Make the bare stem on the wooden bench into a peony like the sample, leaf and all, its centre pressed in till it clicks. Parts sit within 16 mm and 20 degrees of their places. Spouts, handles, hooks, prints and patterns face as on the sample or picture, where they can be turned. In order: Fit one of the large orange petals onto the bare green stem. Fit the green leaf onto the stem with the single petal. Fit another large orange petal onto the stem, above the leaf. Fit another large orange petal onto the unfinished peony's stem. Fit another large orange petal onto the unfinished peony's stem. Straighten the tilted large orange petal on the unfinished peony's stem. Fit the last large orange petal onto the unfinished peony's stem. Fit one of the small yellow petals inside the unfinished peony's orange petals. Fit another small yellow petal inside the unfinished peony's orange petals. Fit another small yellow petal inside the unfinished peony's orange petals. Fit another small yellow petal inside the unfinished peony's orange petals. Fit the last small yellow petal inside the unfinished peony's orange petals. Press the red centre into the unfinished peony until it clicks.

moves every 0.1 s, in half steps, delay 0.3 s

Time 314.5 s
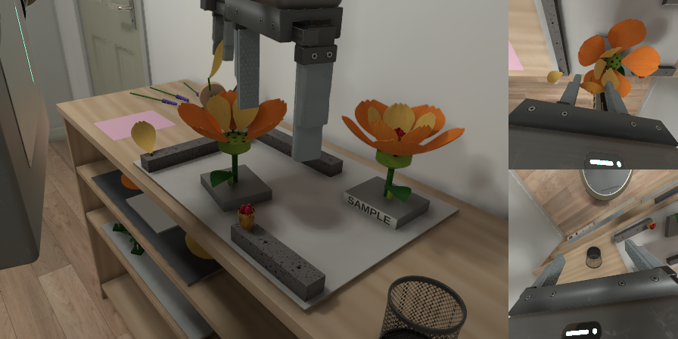C528 R503534334500600500462500593110e509455271 L484548459492600497536500407044e432464488

L544574462499538503500
L520580485500518500500
L506568498499506498500
L499548503
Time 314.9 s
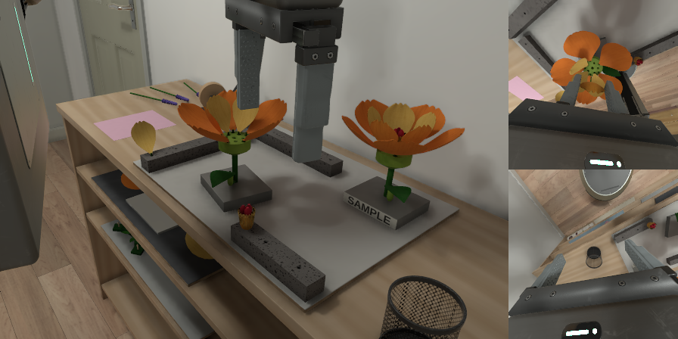C528 R503534334500600500462500593110e509455271 L500557445487599502489500401044e456466470

L498530501
L499514498500500500500
hold
hold
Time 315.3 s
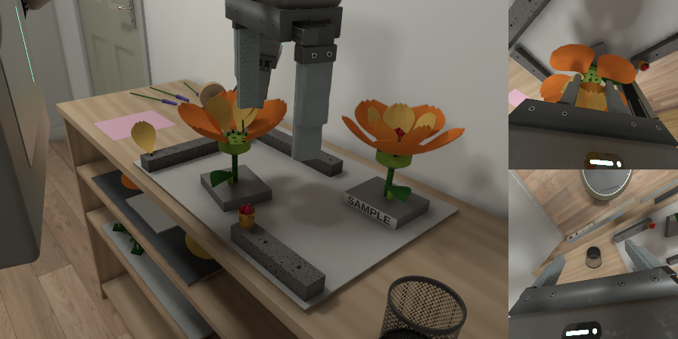C528 R502534335500600500462500593110e509455271 L501567445487599502486500401044e460473472

hold
hold
hold
hold
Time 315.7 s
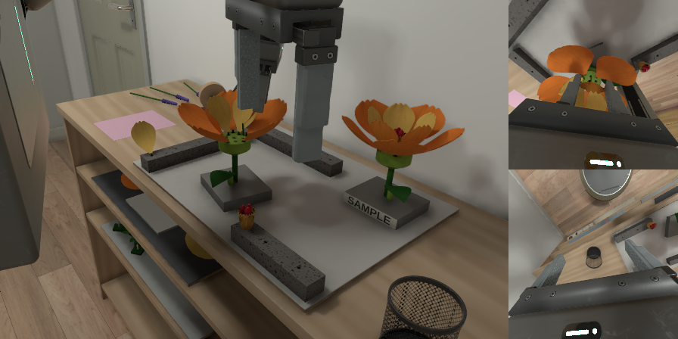C528 R503534334500600500462500593110e509455271 L501568444487599502486500401044e460473472

L500504500500502500500
L500508500501504502500
L498512501
L500514500
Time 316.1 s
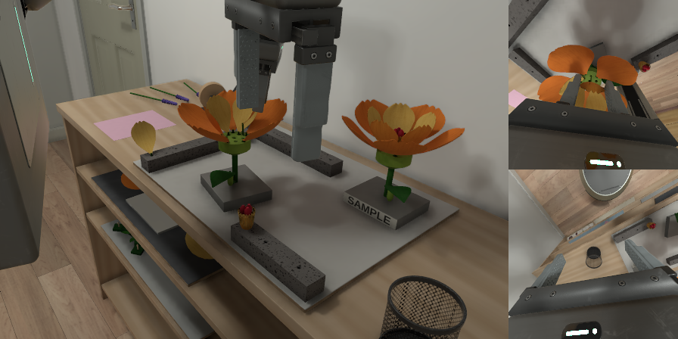C528 R503534334500600500462500593110e509455271 L501568444487599502486500401044e460473472

L500514500
L500514500
hold
L498508501
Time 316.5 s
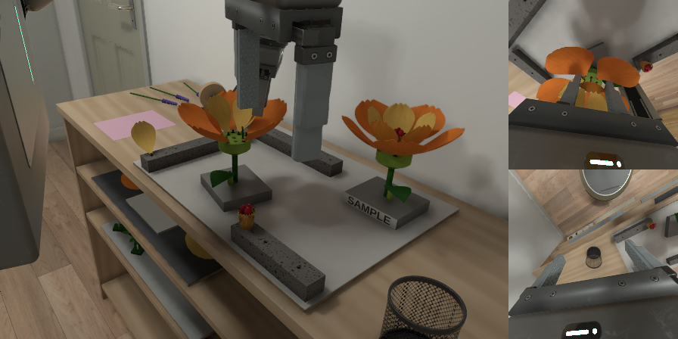C528 R503534334500600500462500593110e509455271 L501571444486599502484500401044e461475471

hold
hold
hold
L498508501499500498500
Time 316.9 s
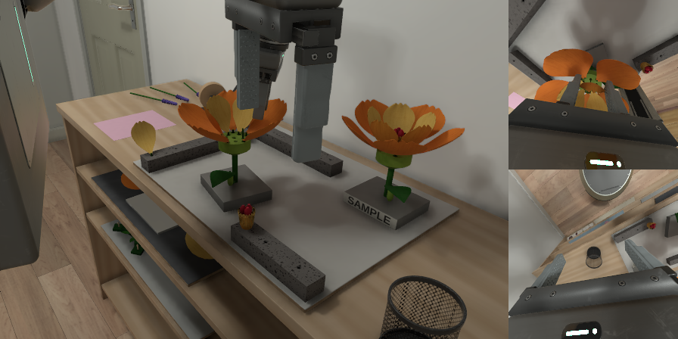C528 R503534334500600500462500593110e509455271 L501572444486599502484500401044e462476471

L498512501499500496500
L499516503
L497516503
L496516501
L496514501
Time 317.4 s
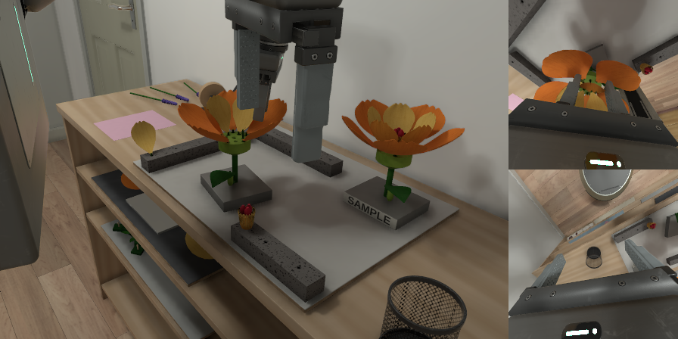C528 R503534334500600500462500593110e509455271 L501573444488599502484500401044e461476473

L498512501
L496510501
L496508501
hold
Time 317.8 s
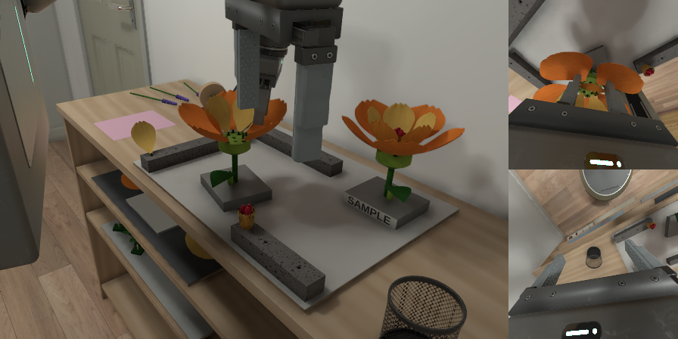C528 R503534334500600500462500593110e509455271 L501575444488599502484500401044e462478473

hold
hold
L498502501500500500521
L500500500
L502490499
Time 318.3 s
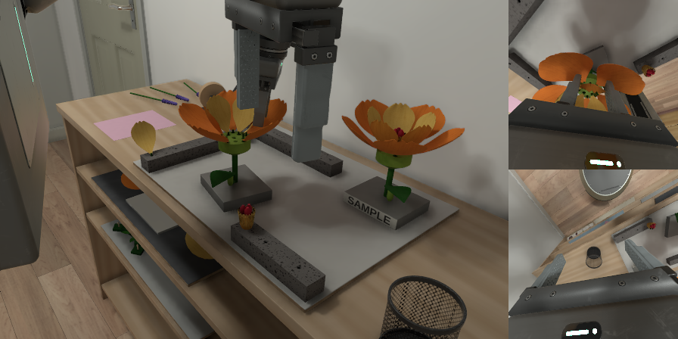C528 R503534334500600500462500593110e509455271 L501575444488599502484500401044e462478473

L506474500
L514450497
L516434497
L503432503
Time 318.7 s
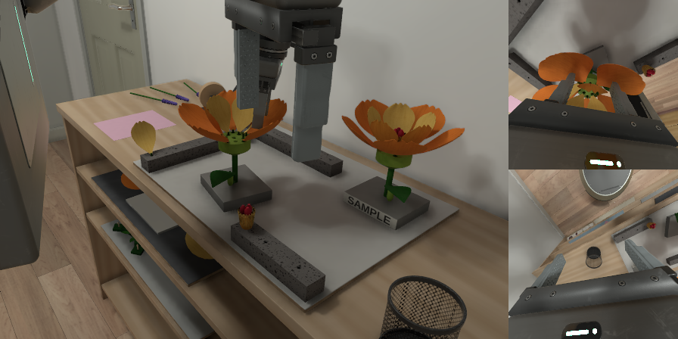C528 R503534334500600500462500593110e509455271 L501574444488599502484500401065e462477472

L479446513e466460505
L443474532497506499500
L412496546497514497500
L391512560494526494500
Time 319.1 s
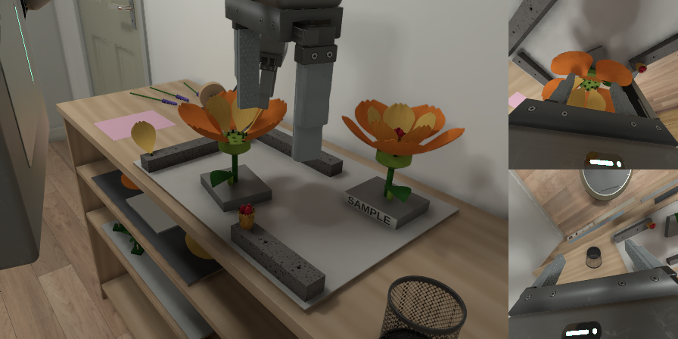C528 R503534334500600500462500593110e509455271 L503562444488599502484500401065e458469471

L382520563493534492500
L377522562491538492500
L379522560493538492500
L381522559492538490500e358554586
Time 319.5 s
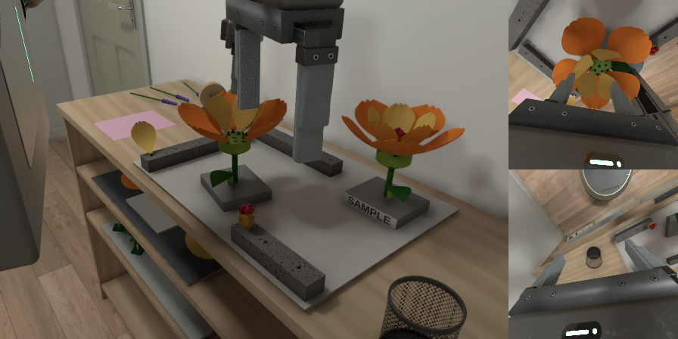C528 R503534334500600500462500593110e509456271 L486562454492600500473498404065e440469487

L379522560494540489500
L379522562494538489500
L379528562495538491500
L386540557497538491500
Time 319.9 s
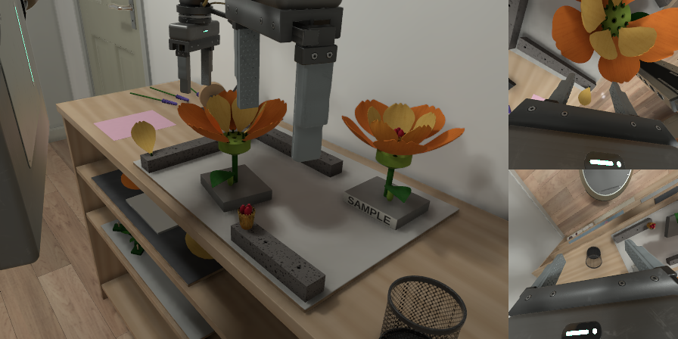C528 R503534334500600500462500593110e509456271 L462566466498600496448496415065e412479504

L397556551497536491500
L428572537498526494500
L459580522499516496500
L482568510502508499500
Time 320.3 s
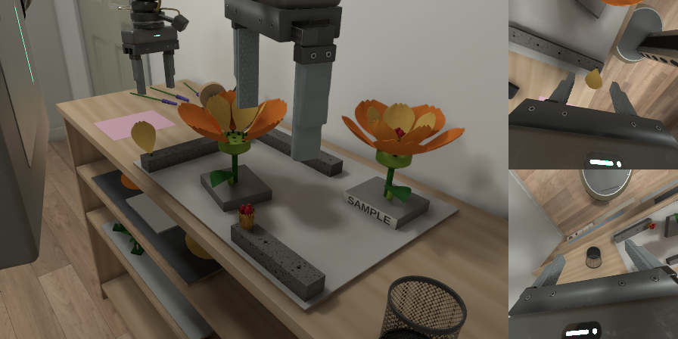C528 R502534334500600500462500593110e509456271 L439573477505600492427498432065e379501511

L497546503
L502520499
L500508500
hold
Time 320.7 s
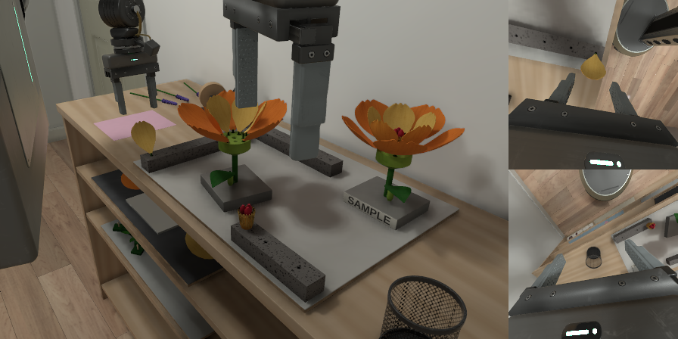C528 R502534335500600500462500593110e509455271 L431587481507599491420500440065e372512511

hold
hold
L501510497
L501522496
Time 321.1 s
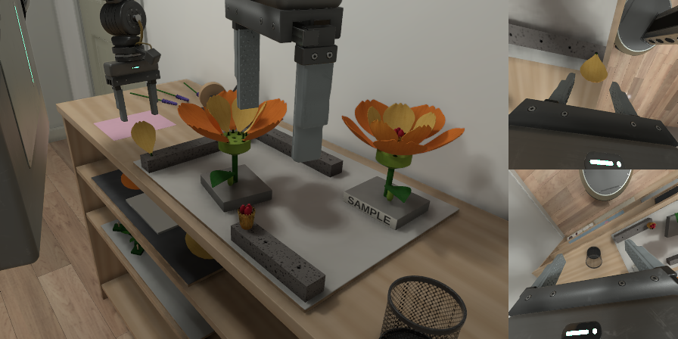C528 R502534334500600500462500593110e509455271 L431589481507599491420500440065e372512511

L501538496500498500500e508514504
L503548497e510518505
L503546497
L503534497
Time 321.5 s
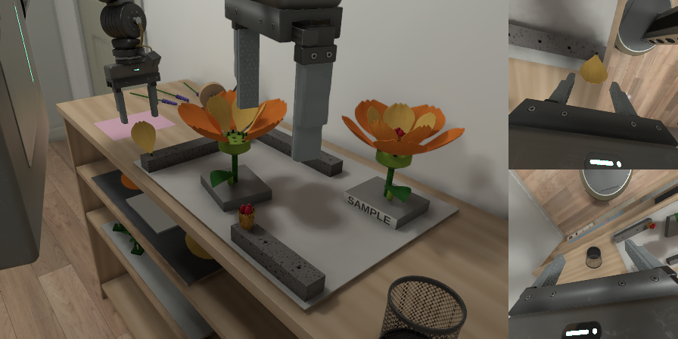C528 R503534334500600500462500593110e509455271 L431591481507599491420500440065e373513512

L501518497
hold
hold
hold
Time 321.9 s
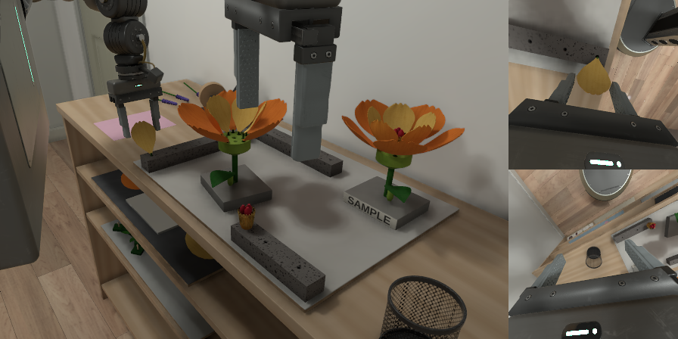C528 R502534335500600500462500593110e509456271 L432599480507599491421500439065e375514512

hold
L500500500500500500497
hold
L500500500500500500497
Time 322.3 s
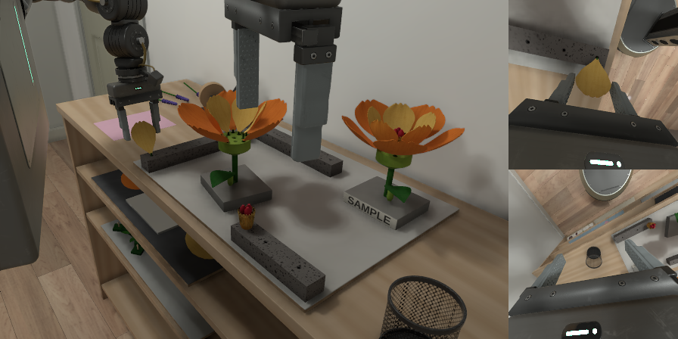C528 R502534334500600500462500593110e509456271 L432600480507599491421500439065e375515512

hold
L500500500500500500497
hold
L499498498
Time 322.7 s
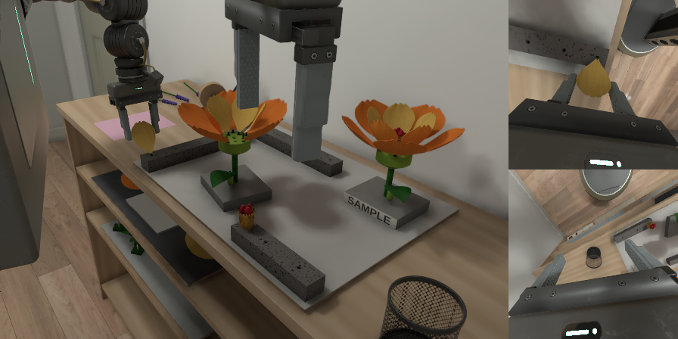C528 R502534334500600500462500593110e509456271 L432600480507599491421500439059e375515512

L499496498500500500497
L500496500
L500496500
L500496500500500500497
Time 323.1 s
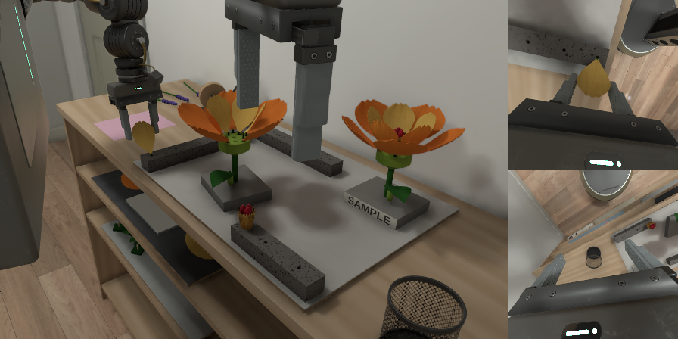C528 R503534334500600500462500593110e509456271 L432600480507599491421500439055e375515512

L500498500
hold
L500500500500500500497
hold
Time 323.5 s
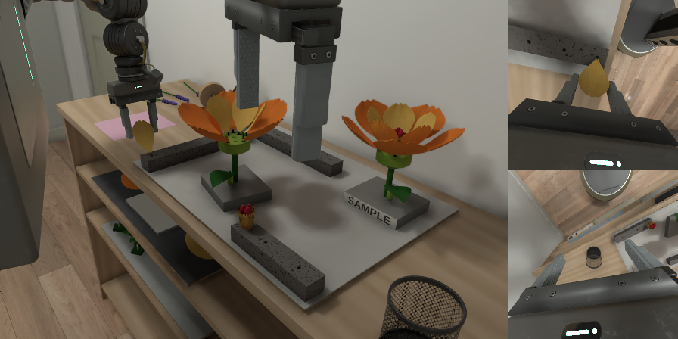C528 R502534334500600500462500593110e509456271 L432599480507599491421500439052e375514512

hold
L500500500500500500497
hold
hold
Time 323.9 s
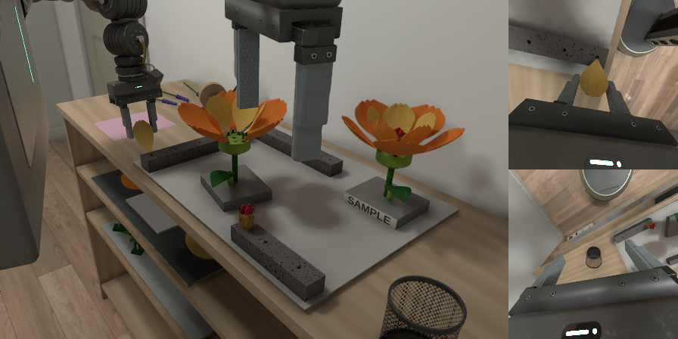C528 R502534334500600500462500593110e509456271 L432599480507599491421500439049e375514512

hold
L499500498500500500497
L499500498500500500509
L500500500500500500497
hold
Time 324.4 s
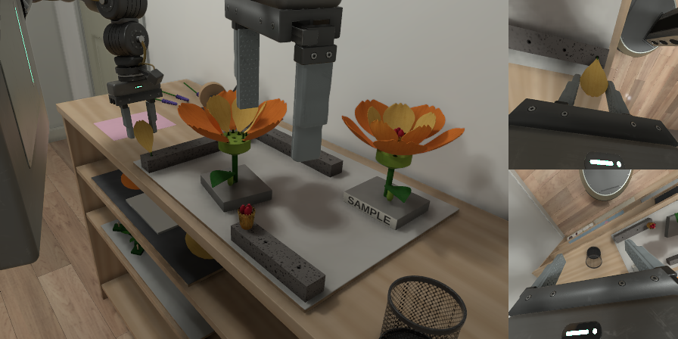C528 R502534334500600500462500593110e509456271 L432599480507599491421500439045e375514512

hold
hold
hold
hold
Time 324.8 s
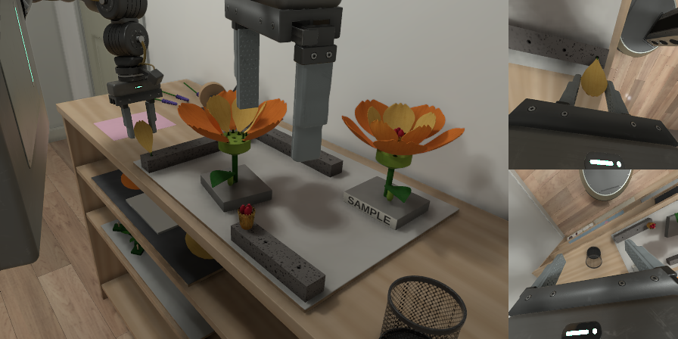C528 R502534334500600500462500593110e509456271 L432599480507599491421500439044e375515512

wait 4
L499486498
L499472498
L500458500
L500452500
L503446501500496500500
L504444501499492503500
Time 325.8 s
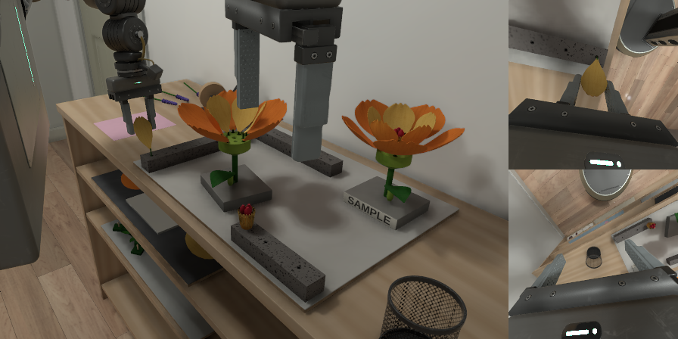C528 R503534334500600500462500593110e509456271 L432595480507599491421500439044e374514512

L507444502499490503500e508470497
L509444501499488503500e508456497
L516430497499468504500e514438497
L525410487498442507500e530422494
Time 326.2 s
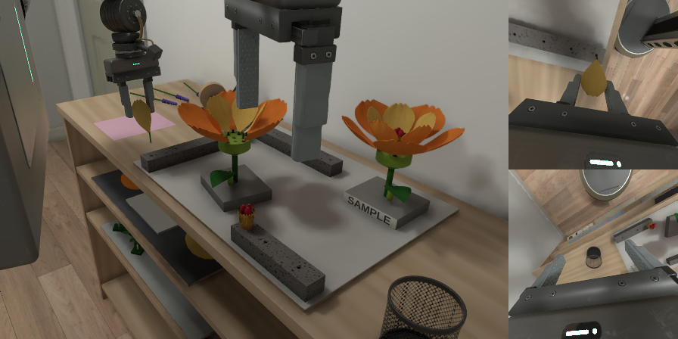C528 R502534334500600500462500593110e509456271 L433584480507599491424499435044e374511512

L536406475499424509500e547404489
L545412466499416509500e558398483
L554426454499412509500e568398477
L560438446498410507500e578404469
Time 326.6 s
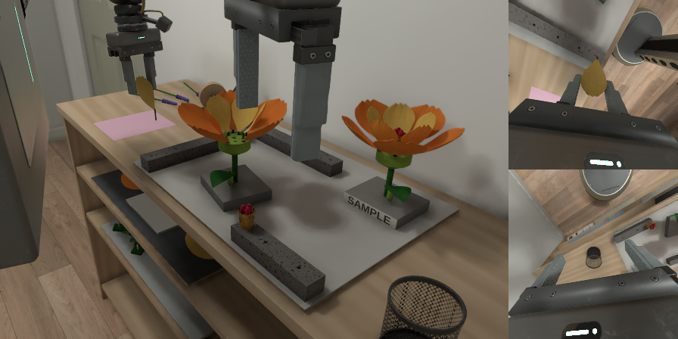C528 R502534335500600500462500593110e509455271 L437568478506600492449496414044e379496510

L564452440500412506500e585412465
L569460437500412506500e592420461
L573470433499410504500e596430453
L573476435499412504500e595440451
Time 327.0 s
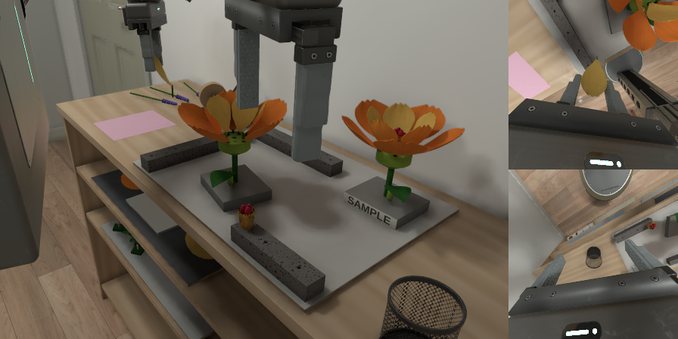C528 R502534334500600500462500593110e509455271 L448555469504600496507495400044e394476505

L575482435499410504500e597450449
L576486437499410504500e597458444
L578490436501412502500e594466441
L578492436503410501500e593474437
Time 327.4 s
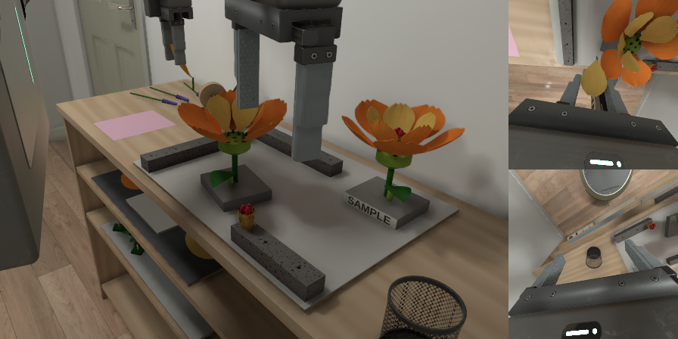C528 R502534334500600500462500593110e509455271 L463549456502600498563497422044e414463495

L580500435503410501500e594484435
L580510437503412501500
L572536444502426499500
L558568453502442499500
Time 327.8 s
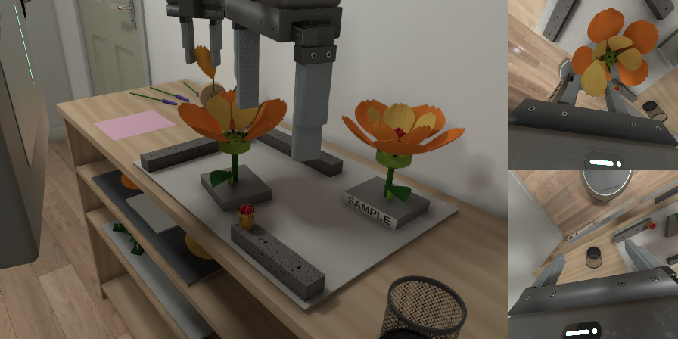C528 R502534334500600500462500593110e509455271 L478548443501600501596500472044e433458482

L535582473500464500500
L516576490
L500558500499496498500e526532502
L496540501
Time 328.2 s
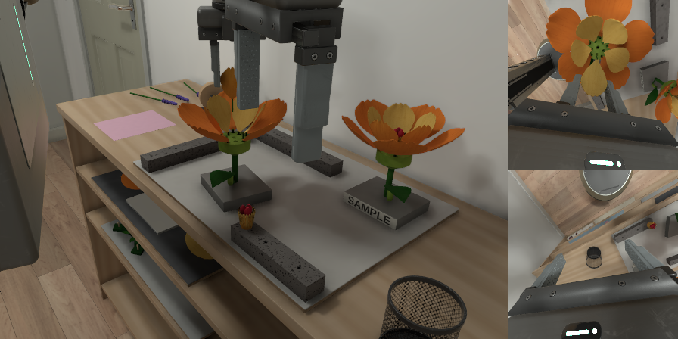C528 R503534334500600500462500593110e509455271 L490559433499600502599500513044e451464473

L496520499
L497508499500500500500
L500502500
hold
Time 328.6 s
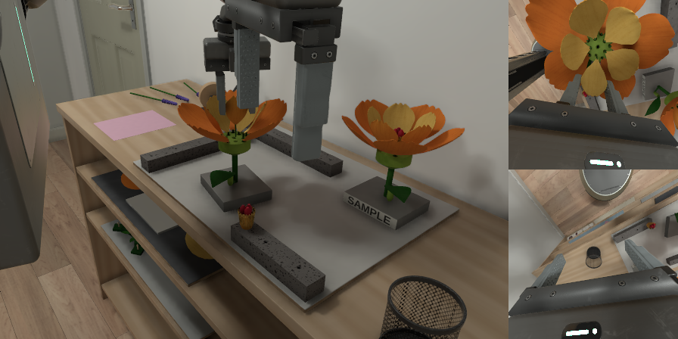C528 R502534334500600500462500593110e509456271 L490568433500600502599500515043e455469474

hold
hold
hold
L500504500
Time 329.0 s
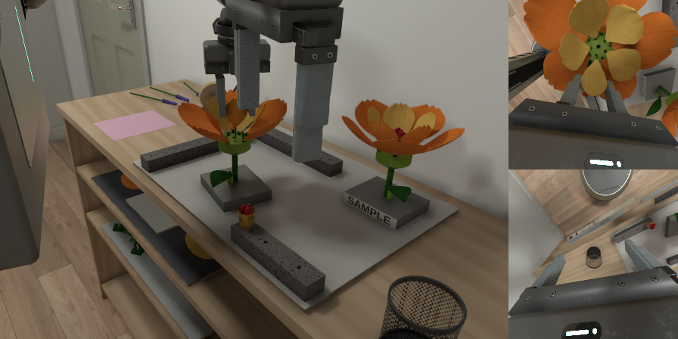C528 R503534334500600500462500593110e509456271 L490568433500600502599500515044e455469474

L501508502
L501512502
L501514502
L500514500
L500514500
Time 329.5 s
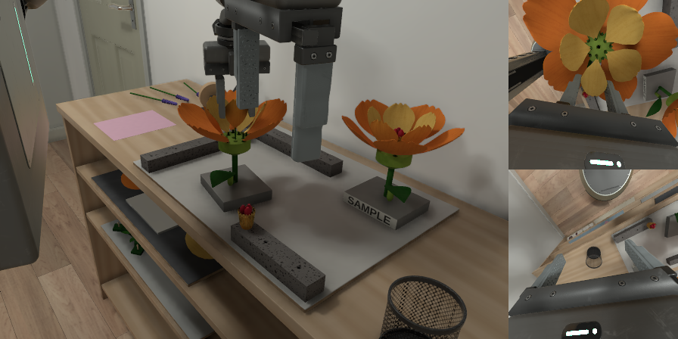C528 R503534334500600500462500593110e509456271 L490569433500600502599500515043e456470474

hold
hold
hold
L499508503
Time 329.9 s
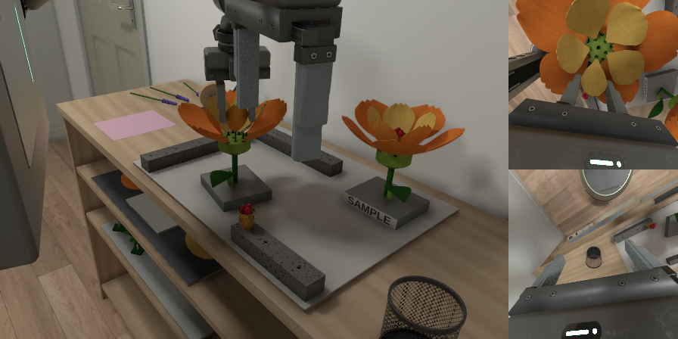C528 R502534334500600500462500593110e509456271 L490572433500600502599500515043e457472474

L500512500
L500514500
L501514502503500501500
L499512503
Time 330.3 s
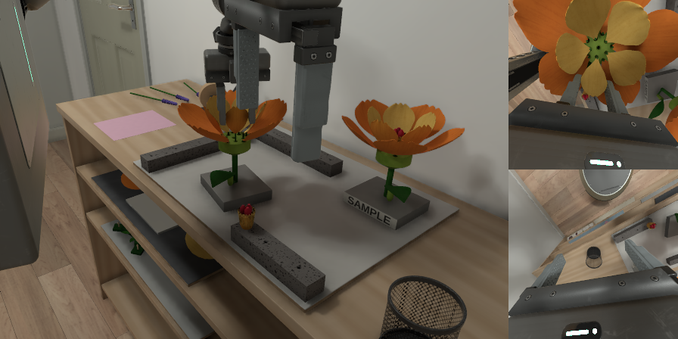C528 R502534334500600500462500593110e509456271 L490573433500600502599500515043e457473474

L499512503
L499510503
L499508503
L499506503
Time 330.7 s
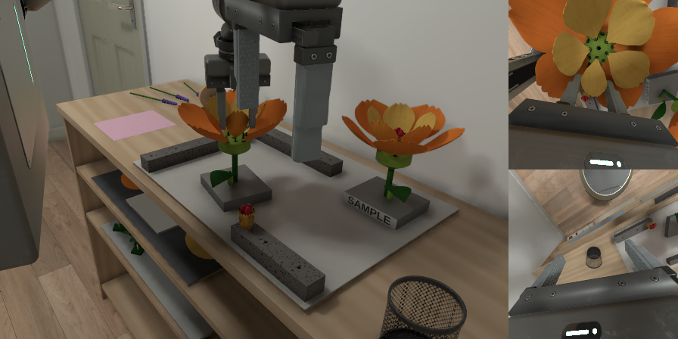C528 R503534334500600500462500593110e509456271 L490575433499600503599500515043e458474474

hold
hold
L501500502
hold
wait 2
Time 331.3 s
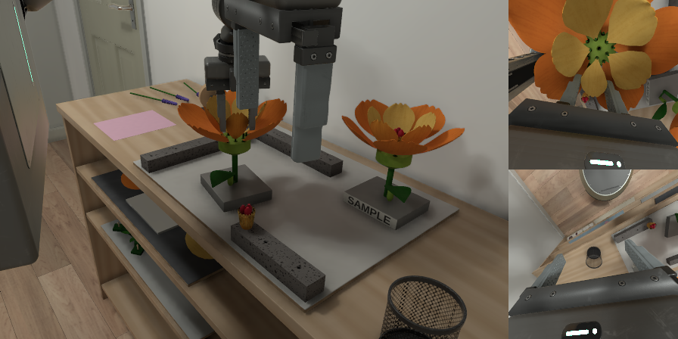C528 R502534334500600500462500593110e509456271 L490575433499600503599500515043e459474474

L500500500500500500520
hold
hold
hold
hold
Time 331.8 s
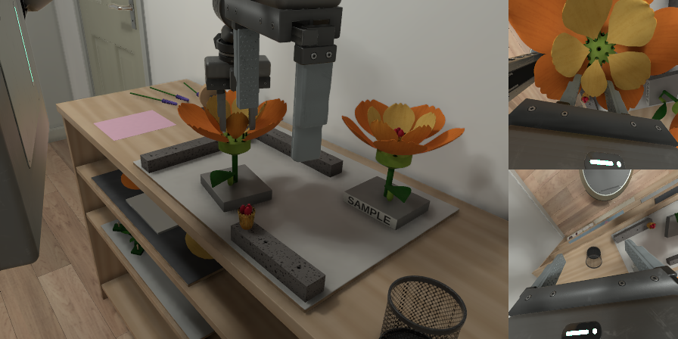C528 R502534334500600500462500593110e509456271 L490575433499600503599500515049e459474474

L499492498
L499482496
L500466494
L499454492
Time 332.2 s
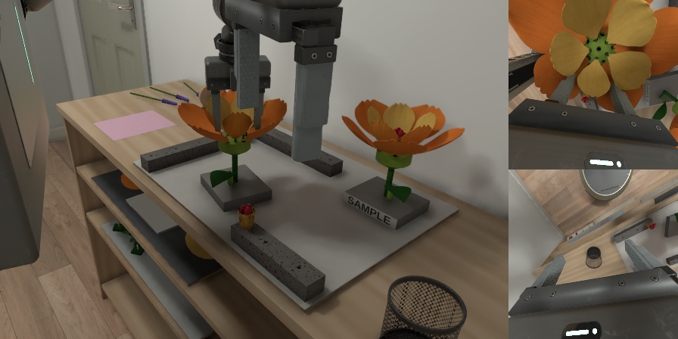C528 R503534334500600500462500593110e509456271 L490575433499600503599501515063e459474474

L502452493
L502458493
L501474496
L499488498
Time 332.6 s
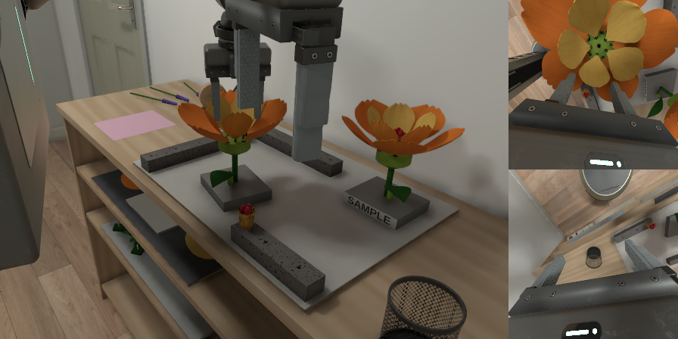C528 R503534334500600500462500593110e509456271 L491567432499600503599500515063e456469473

hold
hold
hold
hold
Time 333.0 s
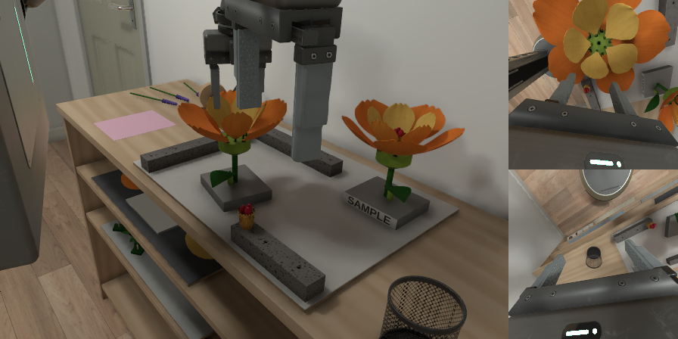C528 R503534334500600500462500593110e509456271 L491564431499600503599500515063e455467472

hold
hold
L500502500
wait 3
L491502497498508501532
L479504494494518502500
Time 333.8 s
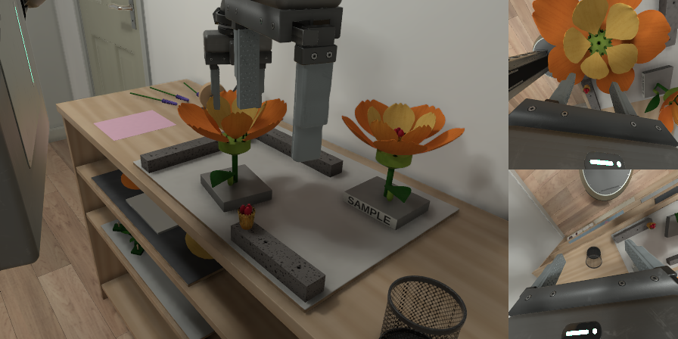C528 R503534334500600500462500593110e509456271 L491564431499600503599500515063e455467472

L469508489488538502500e482504523
L461510486482556504500
L456512483480568503500
L457512485480566503500
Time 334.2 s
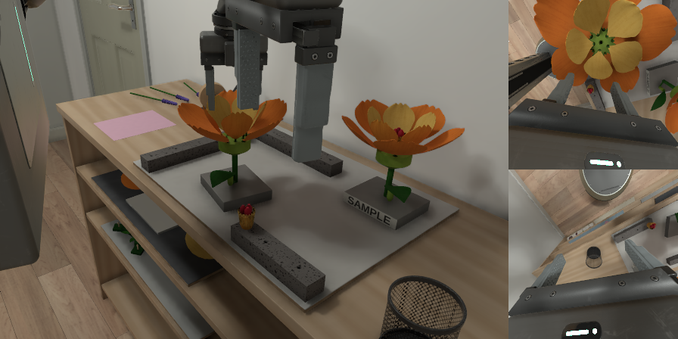C528 R503534334500600500462500593110e509456271 L488564430498600501600501507075e454467473

L464508487484550501500
L473506490489532499500
L485504492496516499500
hold
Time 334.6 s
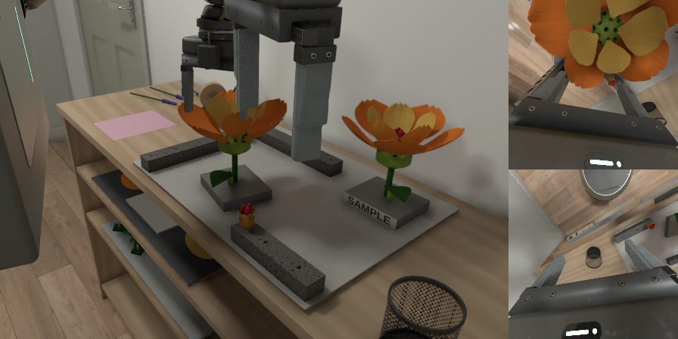C528 R502534334500600500462500593110e509456271 L479567427494599488592501461095e449471481

hold
hold
hold
L498506501
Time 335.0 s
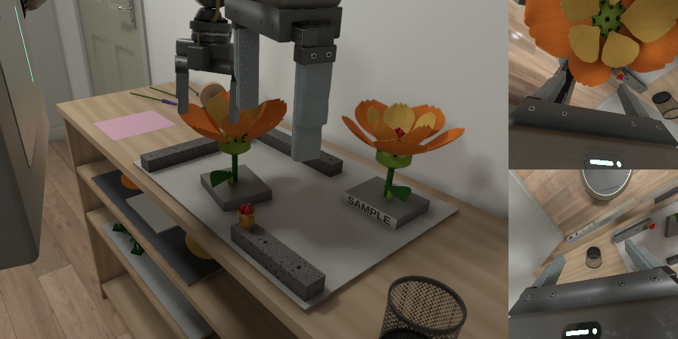C528 R502534334500600500462500593110e509456271 L477567426493599486589500455095e449472482

L497512499
L499522496
L502524493e516510492
L509518484
L516508478
